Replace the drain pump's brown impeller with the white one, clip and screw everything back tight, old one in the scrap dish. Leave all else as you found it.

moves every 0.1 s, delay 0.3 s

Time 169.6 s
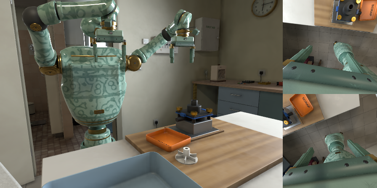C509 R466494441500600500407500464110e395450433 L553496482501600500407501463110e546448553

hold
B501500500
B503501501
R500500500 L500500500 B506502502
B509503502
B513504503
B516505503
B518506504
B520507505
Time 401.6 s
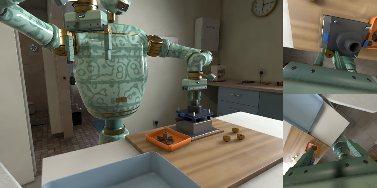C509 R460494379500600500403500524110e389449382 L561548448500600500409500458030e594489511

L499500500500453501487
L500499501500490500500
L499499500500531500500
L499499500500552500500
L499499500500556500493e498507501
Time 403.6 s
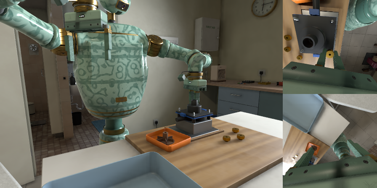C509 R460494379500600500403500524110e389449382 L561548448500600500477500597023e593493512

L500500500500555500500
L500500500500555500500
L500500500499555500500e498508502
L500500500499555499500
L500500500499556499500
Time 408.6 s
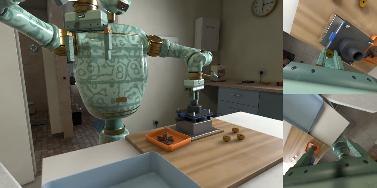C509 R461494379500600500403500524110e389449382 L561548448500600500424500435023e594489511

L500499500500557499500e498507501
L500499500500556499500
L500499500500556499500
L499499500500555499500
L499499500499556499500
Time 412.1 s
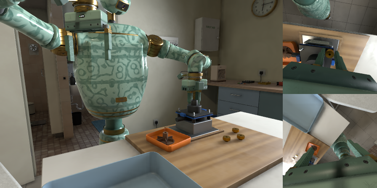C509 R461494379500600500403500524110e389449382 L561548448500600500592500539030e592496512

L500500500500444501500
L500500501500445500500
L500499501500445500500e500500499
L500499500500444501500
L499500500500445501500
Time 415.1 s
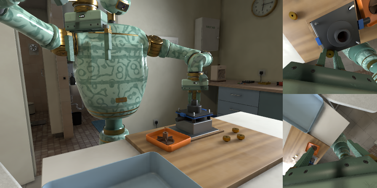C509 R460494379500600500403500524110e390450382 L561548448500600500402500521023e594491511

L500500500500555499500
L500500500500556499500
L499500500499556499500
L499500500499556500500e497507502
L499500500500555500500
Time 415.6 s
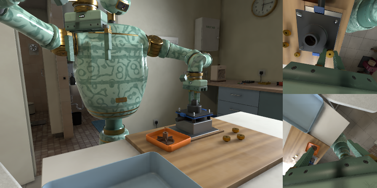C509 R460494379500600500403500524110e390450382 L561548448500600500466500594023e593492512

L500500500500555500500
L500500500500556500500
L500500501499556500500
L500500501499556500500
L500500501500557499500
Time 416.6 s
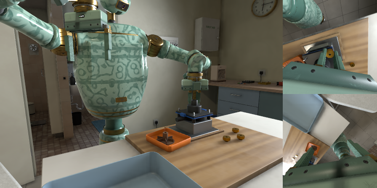C509 R460494379500600500403500524110e389449382 L561548447500600500599500487023e591497512

L500500501500533499500
hold
L500500501500502500500
hold
hold
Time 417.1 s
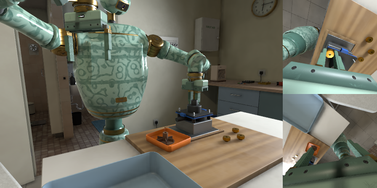C509 R460494379500600500403500524110e389449382 L561548447500600500559500419023e590500513

L500500501500499500514
hold
hold
hold
L500498500500499500500
L500491500500492500500
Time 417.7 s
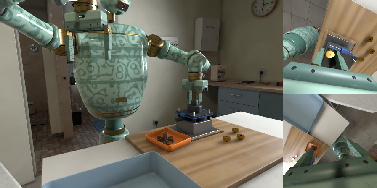C509 R461494379500600500403500524110e390449382 L561548448500600500559500419036e590500513

L500481499500485500500
L502469495500481500500
L504461488500480500500
L509467475500480500500
L514481463500480500500
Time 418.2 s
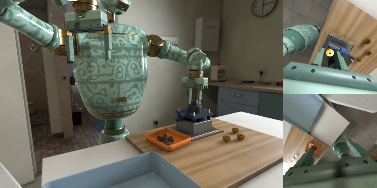C509 R461494379500600500403500524110e390449382 L561545447500600500568500427036e591498512

L517497456500480500500
L518511454500481500500
L518522454500480500500
L516528457500480500500
L515534460500480500500
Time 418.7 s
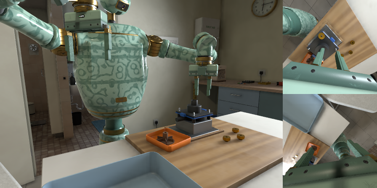C509 R460494379500600500403500524110e390449382 L567532433500600500590500456036e592492498

L514538464499481499500
L512542470499480499500
L509542477499480499500
L505533487499481499500
L502522494499482499500
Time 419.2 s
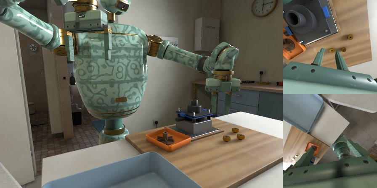C509 R460494379500600500403500524110e390449382 L577547410499600501600501492036e585501481

L501512499499488499500
hold
hold
L500500500
hold
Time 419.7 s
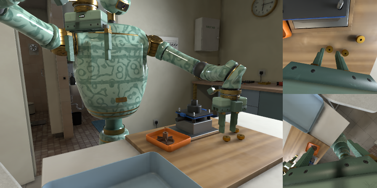C509 R461494379500600500403500524110e390449382 L580560403500600500597500522036e579507475

hold
hold
L499504499500492500500
L498509499500484500500
L499513499501480500500
L499514500500480500500
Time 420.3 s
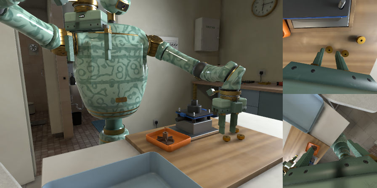C509 R460494379500600500403500524110e389449382 L580561403500600500597500525036e579507475

L499513500500480500500
L500510501500482500500
L500505501500489500500
hold
L500499500500499500500
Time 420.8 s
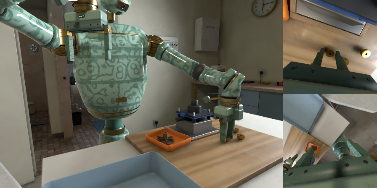C509 R461494379500600500403500524110e390449382 L580568402500600500582500558036e577510475

L500499500500500500464
hold
hold
hold
L499498500
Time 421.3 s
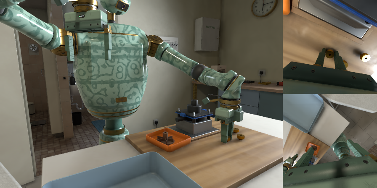C509 R460494379500600500403500524110e389449382 L580569403500600500578500563024e576510474

L499491500
L499482501500498500500
L494470505500491500500
L487462508500485500500
L479459512500481500500
L472460516500480500500
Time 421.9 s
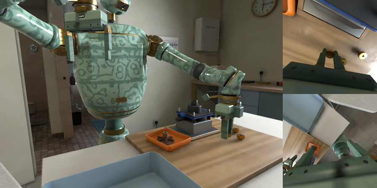C509 R461494379500600500403500524110e389449382 L579564403500600500576500565023e577509475

L467464519501480500500
L465467521501480501500
L465473521501480501500
L466480520501480501500
L475491516501480501500
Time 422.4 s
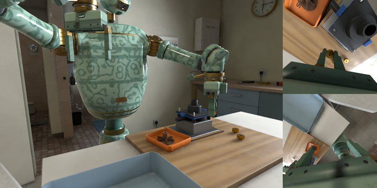C509 R460494379500600500403500524110e390449382 L566545410501600499549500587023e584500479

L484499510501477501500e501498500
L492502505500465501500
L497501501500453500500
L500499500500447500500
L500499500500446500500
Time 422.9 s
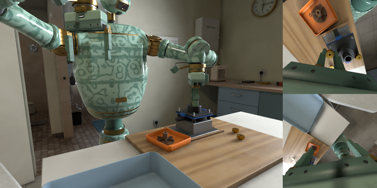C509 R460494379500600500403500524110e390449382 L553539418500600500511500599023e587493480

L500499500500445501500
L500500500500446501500
L500500500501445501500
L499499501501445501500e501493499
L499499501500445500500
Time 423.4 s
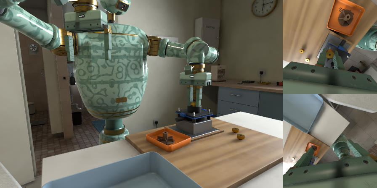C509 R460494379500600500403500524110e390449382 L553539418500600500424500565023e589488480

L500499500500445500500
L500499500500445500500
L500499500500445500500
L500499501500446500500
L500499501500445501500
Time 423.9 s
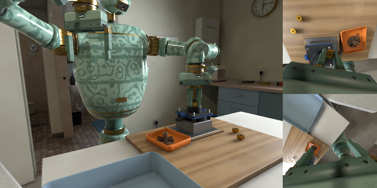C509 R460494379500600500403500524110e390449382 L553539418500600500405500470023e589483479

L500499500500445501500
L500499500500449500500
L499500500500468500500
L499500501500488500500
hold
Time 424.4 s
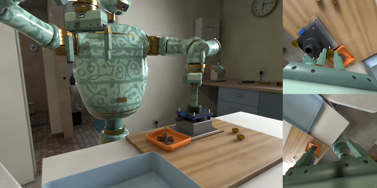C509 R461494379500600500403500524110e390449382 L553539418500600500474500403023e590477478

hold
L500499500
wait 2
L500505500500499500500
L500512500
L500515501
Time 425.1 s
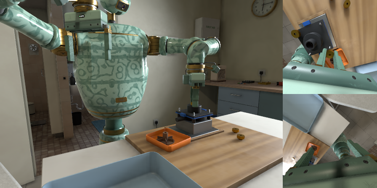C509 R460494379500600500403500524110e390449382 L553539418500600500493500400023e590476478

L500514501
L499513501
L499512501499504500504
L499507500499522500500e499511502
L499502500500542500500
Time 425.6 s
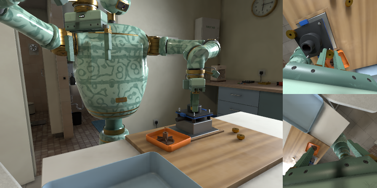C509 R461494379500600500403500524110e390449382 L553544418500600500494500400023e589479478

L500499500500552500500
L500499500500554500500
L500499500500553499500
L500499500499554499500
L500499500499554499500
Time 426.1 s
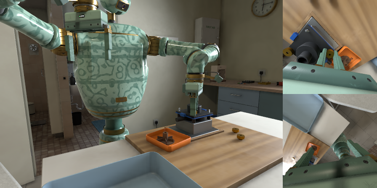C509 R461494379500600500403500524110e390449382 L553548418500600500446500416023e589484479

L500499500500554499500
L499499500500554499500
L499499500500554500500
L499500500499554500500
L499500500499553500500e498511502
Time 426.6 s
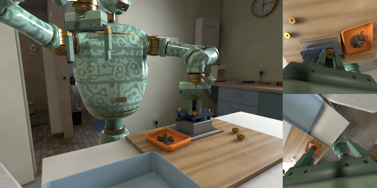C509 R461494379500600500403500524110e389449382 L553548418500600500400500498023e589487479

L499500501500553499500
L499500501499554499500
L499500501499553500500
L499500501500554500500
L499500501500555500500
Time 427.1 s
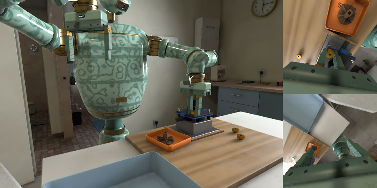C509 R461494379500600500403500524110e389449382 L553548418500600500436500577023e588492480

L499500501499554500500
L499500501499554500500
L499500501500554500500e497511502
L499500501500554500500
L500500502499554500500
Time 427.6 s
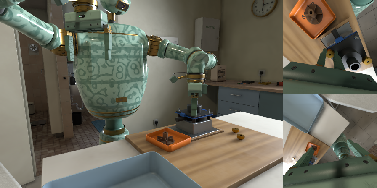C509 R461494379500600500403500524110e389449382 L553548418500600500538500593023e587495481

L500500502499554500500
L500500502500553500500
L500500502500554500500
L500500502500553500500
L500500502500553499500e495512502
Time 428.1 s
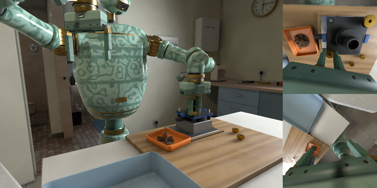C509 R460494379500600500403500524110e389449382 L553548418500600500598500519023e585500481

L500500502499550500500
L500500502500532500500
L500500502500512500500
hold
hold
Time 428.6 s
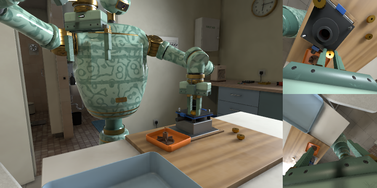C509 R460494379500600500403500524110e389449382 L552548417500600500572500430023e583505482

L500499501500500500500
hold
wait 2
L500500501500477500510
L500500502501455500508
L500500502501447500500
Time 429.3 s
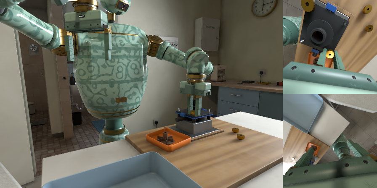C509 R461494379500600500403500524110e390449382 L552548417500600500563500422023e583506482

L500500501500445500500
L500499500500446500500
L500499500500446500500
L500499500500446500500
L500499500500446500500e502494499
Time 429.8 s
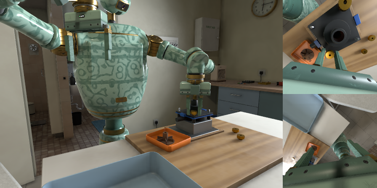C509 R461494379500600500403500524110e390449382 L553548418500600500599500483031e585502482

L500499500500446500500
L499500500501447501500
L499500500500447501500
L500499500500447500500
L500499501500446500500
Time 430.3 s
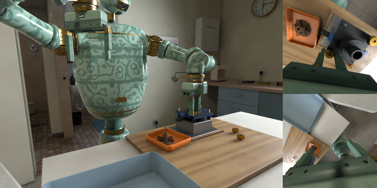C509 R460494379500600500403500524110e389449382 L553548418500600500568500574031e586497481

L500499501500446500500
L500499500500446500500
L500499500501446501500
L500500500500446501500
L499500500500446500500
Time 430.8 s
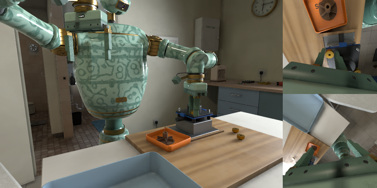C509 R460494379500600500403500524110e390449382 L553548418500600499476501597031e588493480

L499499500500447500500
L499499500500446501500
L500499501500445501500
L500500501500447501500
L500500501500446500500
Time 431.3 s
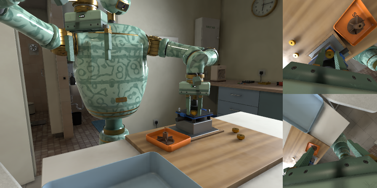C509 R461494379500600500403500524110e390449382 L553548418500600500409500542031e588488479

L500499500500446500500e500496498
L499499500500446501500
L500500500500446501500
L500499500500446500500
L500499500500453500487
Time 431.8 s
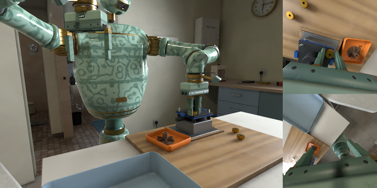C509 R460494379500600500403500524110e390449382 L553548418500600500421500439031e589485479

L499499500500491500500
L500500500500531500500
L500500500500552500500
L500500500500556500492
L500500500500557500500
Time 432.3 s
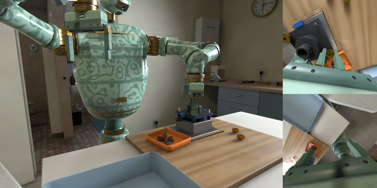C509 R460494379500600500403500524110e390449382 L553548418500600500482500402024e589482478

L500500500500556500500
L500500500500555500500
L500500500500556499500
L499500500500556499500
L499500500499556500500
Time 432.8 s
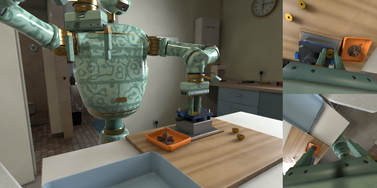C509 R460494379500600500403500524110e389449382 L553548418500600500408500460024e589486479

L499500500499555500500e498511503
L499500500500555500500
L499500500500555499500
L499500500499555499500
L499500500499556500500
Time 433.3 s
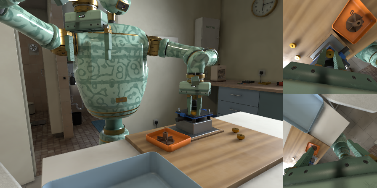C509 R461494379500600500403500524110e390449382 L553548418500600500419500558024e588490480

L499500500500556500500
L499500501500556500500
L499500501499556500500
L500500501499556500500e497512503
L500500501500555500500
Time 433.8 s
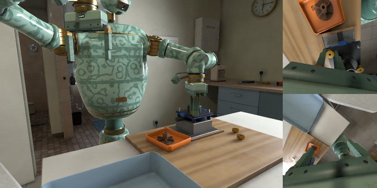C509 R461494379500600500403500524110e389449382 L553548418500600500496500600024e587494480

L500500501500556500500
L500500501500556500500
L500500501500555500500
L500500501499555500500
L500500501499556500500
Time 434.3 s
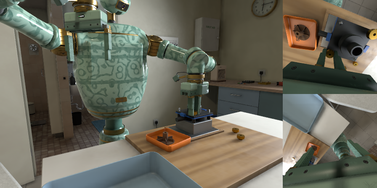C509 R460494379500600500403500524110e389449382 L553548418500600500589500546024e586499481

L500500501500556500500e495512502
L500500502500556500500
L500501502500552500500
L500500502500532500500
L500500502500513500500
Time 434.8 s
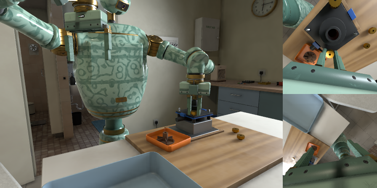C509 R460494379500600500403500524110e389449382 L552548417500600500586500449024e584503482

hold
hold
L500499501500500500500
hold
hold
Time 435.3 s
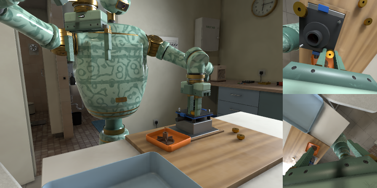C509 R460495379500600500403500524110e389449382 L552548417500600500550500413024e582506482

hold
L500499501500500500500
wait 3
L500499501500495500510
L500500501500476500506
L500500501500456500500
L500500500500446500500
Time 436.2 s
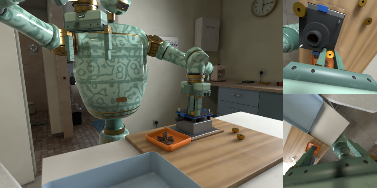C509 R461494379500600500403500524110e389449382 L552548417500600500550500413024e582506482

L500500500500444500500
L500499500500445500500
L500499501500444500500
L500499500500444500500
L499499500500445500500e502494498
